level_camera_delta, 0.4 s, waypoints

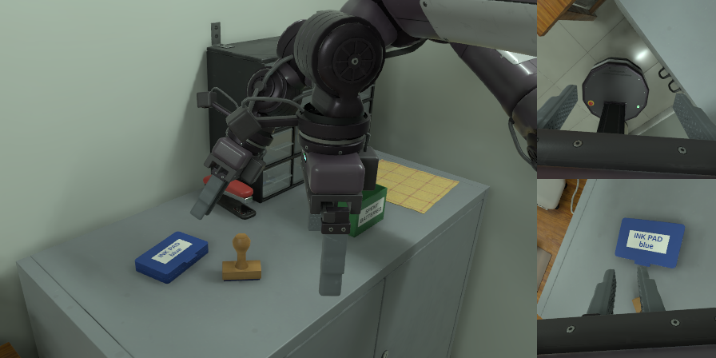R -96 367 666, -52 84 -15, 21 29 93, 24. L 64 291 442, 0 100 0, -2 0 100, 110. Camera 482, 1 43 90, 100 -2 0

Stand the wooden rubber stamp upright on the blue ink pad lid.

R562493488524481497528 L500501500500500500500
